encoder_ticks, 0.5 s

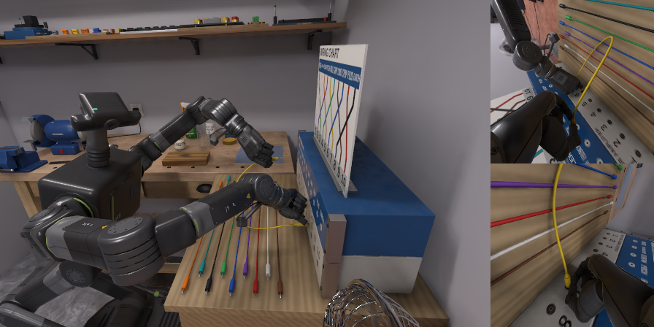R joints 119 27 -100 79 87 -41 -61, 724 -70 44, 81 -15 -56, -4 95 -31, 0, tips 19 41 103, 20 52 104, 6 45 63, -10 43 56, -22 42 51. L joints 138 32 -98 96 84 -60 -35, 622 85 176, 77 32 -56, -17 94 30, 1, tips 18 -35 106, 18 -57 108, 6 -45 62, -10 -43 55, -22 -42 50. Torso joints 137. Base. Camera 612 -694 513, -9 91 -41, 100 8 -4
3403,2358,906,2944,3038,1578,1354,0,19,41,103,20,52,104,6,45,63,-10,43,56,-22,42,51,3619,2412,934,3143,3003,1368,1655,1,18,-35,106,18,-57,108,6,-45,62,-10,-43,55,-22,-42,50,137,0,0,2048

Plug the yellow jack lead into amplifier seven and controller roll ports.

3403,2363,904,2954,3031,1579,1362,0,18,43,104,20,50,106,6,43,74,-10,40,66,-21,39,59,3620,2412,934,3144,3003,1367,1655,0,19,-42,103,19,-50,105,6,-45,62,-10,-42,56,-22,-42,50,136,0,0,2048
